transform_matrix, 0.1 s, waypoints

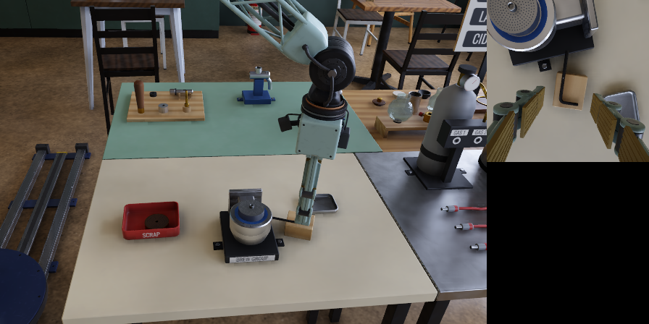R 999 -288 847, -2 0 -100, 35 94 -1, 76. Base. Camera 726 -1061 1484, 13 82 -55, 99 -12 5
matrix: -0.936 0.351 -0.023 0.999 0.351 0.936 0.001 -0.288 0.021 -0.008 -1.000 0.847; gripper: 0.076
base: 0.000 0.000 0.000

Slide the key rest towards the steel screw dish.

matrix: -0.935 0.354 -0.006 1.001 0.354 0.935 -0.004 -0.287 0.004 -0.006 -1.000 0.846
